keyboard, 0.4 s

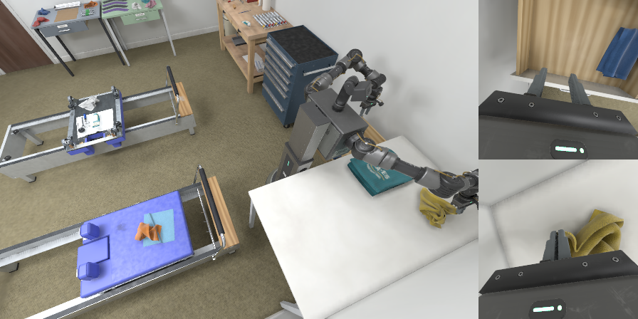R 1274 1176 382, 29 89 -35, -93 18 -32, 3. L 983 1170 1185, 6 99 -15, -93 1 -36, 43. Base. Camera 2081, -2 84 54, 100 2 0

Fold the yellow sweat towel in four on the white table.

R> a15 r68 w27 i6 q2 l8 x3
